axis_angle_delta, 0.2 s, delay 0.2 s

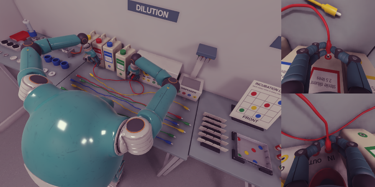R 562 29 48, 24 20 -95, -2 98 20, 12, tips 0 -17 146, 12 10 147, -12 15 147. L 546 352 62, 18 -13 -97, 0 99 -13, 7, tips 0 13 144, 12 -12 146, -12 -10 145. Base. Camera -150 -293 784, 61 20 -76, 41 -91 8

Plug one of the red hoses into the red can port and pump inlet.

right position: 0.4 -0.2 0.2; gripper: 0.0; thumb: 0.0 2.6 -1.3; index: 0.0 -2.1 -1.1; middle: 0.0 -2.2 -1.0
left gripper: 0.0; thumb: 0.0 -2.9 -1.7; index: 0.0 2.3 -1.2; middle: 0.0 2.4 -1.4
base: 0.0 0.0 0.0
